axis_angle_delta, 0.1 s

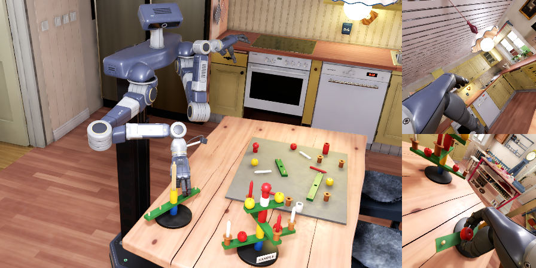R 392 -395 96, 8 4 -100, 50 -87 0, 26, tips 15 25 124, 24 66 125, 6 66 125, -10 43 56, -22 42 51. L 338 300 479, 38 66 -64, -32 -55 -77, 96, tips 15 12 123, 21 -106 124, 4 -106 125, -13 -107 122, -28 -104 102. Base. Camera 984 -1628 1063, -35 81 -46, 91 42 4

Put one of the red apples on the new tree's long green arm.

right position: 0.0 -0.1 0.0; rotation: -0.70 0.61 -0.38 0.1; gripper: 1.2; thumb: 0.1 0.6 -0.1; index: -0.1 -0.3 -0.1; middle: 0.0 -0.2 -0.1; ring: 0.0 0.0 0.0; little: 0.0 0.0 0.0
left position: 0.0 -0.1 0.0
